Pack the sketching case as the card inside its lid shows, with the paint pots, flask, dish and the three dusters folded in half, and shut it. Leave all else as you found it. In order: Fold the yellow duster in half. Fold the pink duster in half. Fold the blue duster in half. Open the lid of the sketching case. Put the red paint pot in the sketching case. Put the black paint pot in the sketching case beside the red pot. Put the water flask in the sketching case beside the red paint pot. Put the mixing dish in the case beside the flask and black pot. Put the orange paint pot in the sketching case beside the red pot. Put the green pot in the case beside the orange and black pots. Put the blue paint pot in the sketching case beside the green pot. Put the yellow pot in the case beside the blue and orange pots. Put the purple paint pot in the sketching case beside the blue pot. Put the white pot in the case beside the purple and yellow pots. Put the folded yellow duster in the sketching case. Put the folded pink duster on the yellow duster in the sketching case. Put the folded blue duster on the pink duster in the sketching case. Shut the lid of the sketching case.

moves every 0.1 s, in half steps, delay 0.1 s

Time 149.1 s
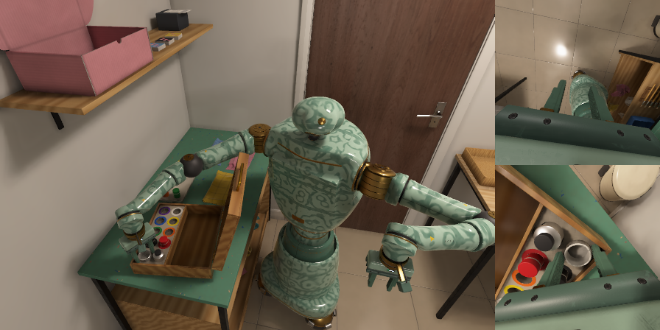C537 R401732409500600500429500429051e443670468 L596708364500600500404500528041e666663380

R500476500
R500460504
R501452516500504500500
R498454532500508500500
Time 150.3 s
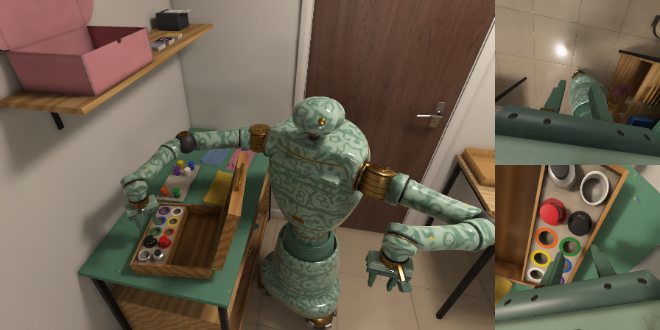C537 R399720438500600499413500450048e433664502 L596708364500600500404500528041e666663380

R496500583500522498500
R496500583500522498500
R496500584500522500500
R498500582502522500497
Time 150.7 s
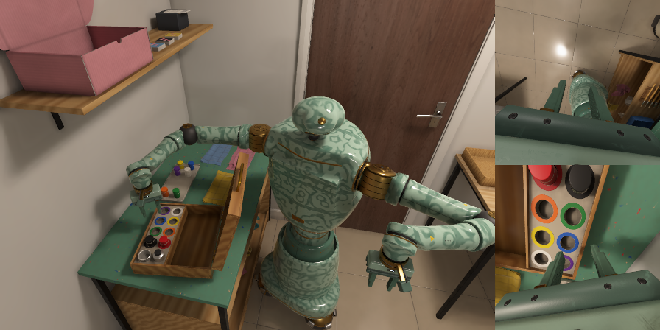C537 R398721455500600500406500465048e434664519 L596708364500600500404500528041e666663380

R496500583502522498500
R496500583500522498500
R496500584500522500500
R496500583500522500500
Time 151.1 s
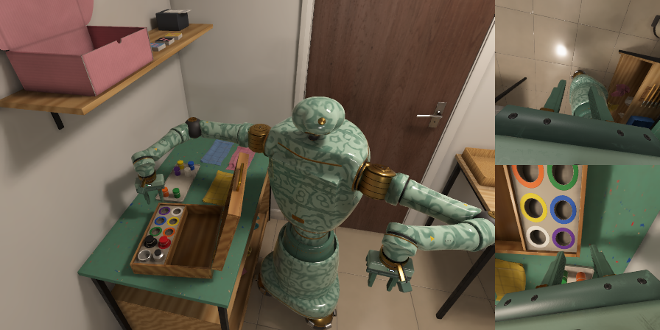C537 R397721473500600500402500481045e438664533 L596708364500600500404500528041e666663380

R496500581500522500500
R498500580502520500500
R498500580502520500500
R496504579500522500500
